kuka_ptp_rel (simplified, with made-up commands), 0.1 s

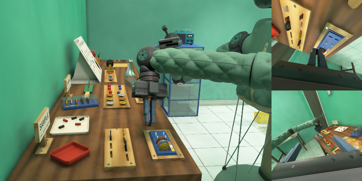R joints 36 47 -21 138 -98 43 10, 596 -91 260, 38 92 -7, 90 -39 -19, 110. L joints 93 55 -93 103 -113 108 -38, 795 427 77, 7 50 -86, -99 -10 -14, 8. Torso joints 484. Base. Camera 962 1151 383, -16 -95 -27, -99 16 2

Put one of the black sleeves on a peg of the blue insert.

R: PTP_REL {A1 0.24, A2 -0.04, A3 0.01, A4 -0.04, A5 0.04, A6 0.12, A7 0.18}
L: PTP_REL {A1 2.73, A2 -0.06, A3 -4.60, A4 0.68, A5 0.71, A6 -0.80, A7 -2.12}
L: GRIP(0.0)
SET_torso({t1 -1.9})
